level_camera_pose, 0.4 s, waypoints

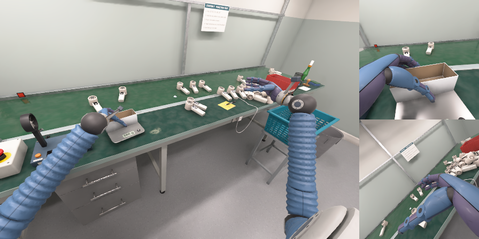R 354 251 677, -90 9 44, 44 -2 90, 116, tips 15 -27 139, 23 111 142, 6 111 142, -11 111 137. L -283 481 626, 34 73 59, 73 18 -66, 74, tips 15 5 142, 23 -84 142, 6 -85 142, -10 -86 138. Camera 1284, 5 59 81, 100 -8 0
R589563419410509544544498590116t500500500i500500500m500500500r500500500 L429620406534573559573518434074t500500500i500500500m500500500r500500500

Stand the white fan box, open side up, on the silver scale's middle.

R589563419410509544544497590116 L429620407535573559573518434078t500502502i500498500m500497500r500497500
